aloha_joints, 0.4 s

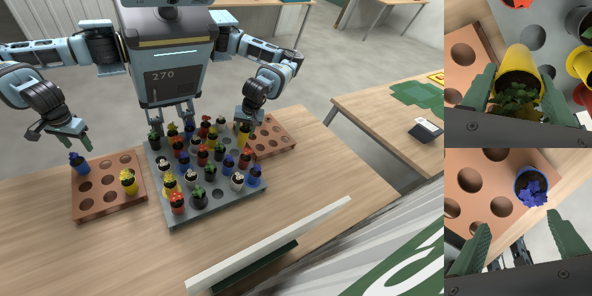R joints 126 95 -102 133 -89 92 -108, 314 -419 131, 0 1 -100, -56 -83 -1, 67. L joints 107 43 -86 112 87 -92 34, 453 186 117, -1 0 -100, -56 -83 0, 50. Torso joints 445. Base. Camera 923 -218 708, -55 35 -76, 44 89 10
[1.871, 0.759, -1.498, 1.952, 1.524, -1.611, 0.593, 0.45, 2.196, 1.656, -1.786, 2.313, -1.558, 1.597, -1.889, 0.61, 0.445, 0.000, 0.000, 0.000]

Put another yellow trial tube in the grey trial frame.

[1.840, 0.668, -1.511, 1.904, 1.483, -1.589, 0.635, 0.42, 2.152, 1.699, -1.800, 2.246, -1.606, 1.557, -2.000, 0.61, 0.445, 0.000, 0.000, 0.000]
